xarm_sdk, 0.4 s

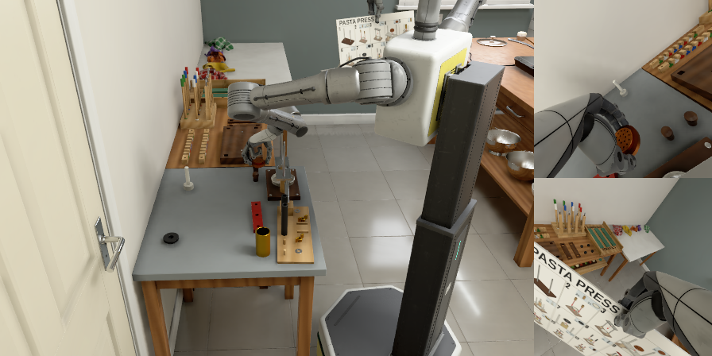R 502 -624 561, -21 10 -97, 88 -41 -23, 0, tips 18 44 133, 26 56 136, 7 56 135, -11 46 60. L 599 93 134, 0 1 -100, -77 -64 0, 49, tips 13 -17 134, 26 -81 135, 7 -83 135, -12 -47 60. Base. Camera -417 1334 1007, 53 -68 -51, -79 -61 0
right.set_servo_cartesian([501.6, -624.5, 561.5, -166.6, 0.0, 64.8])
right.set_gripper_position(0)
right.move_thumb(17.5, 43.8, 133.4)
right.move_index(25.6, 55.9, 135.7)
right.move_middle(6.6, 56.1, 135.0)
right.move_ring(-10.8, 46.2, 60.3)
left.set_servo_cartesian([598.8, 92.7, 134.1, -179.8, 0.3, -50.1])
left.set_gripper_position(398)
left.move_thumb(13.1, -17.2, 134.0)
left.move_index(25.8, -81.2, 135.3)
left.move_middle(7.2, -82.8, 135.0)
left.move_ring(-11.6, -47.1, 59.9)
base.move(0.0, 0.0, 0.0)

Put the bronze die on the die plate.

right.set_servo_cartesian([500.9, -624.3, 562.3, -166.6, 0.0, 64.8])
right.move_thumb(16.5, 90.9, 102.4)
right.move_index(16.8, 23.9, 115.7)
right.move_middle(4.5, 34.0, 121.0)
right.move_ring(-10.7, 46.2, 60.2)
left.set_servo_cartesian([548.9, 17.5, 133.4, -179.8, 0.1, -50.2])
left.set_gripper_position(275)
left.move_thumb(14.1, -40.2, 130.0)
left.move_index(24.8, -69.7, 133.4)
left.move_middle(6.9, -71.2, 132.1)
left.move_ring(-11.6, -47.2, 60.0)
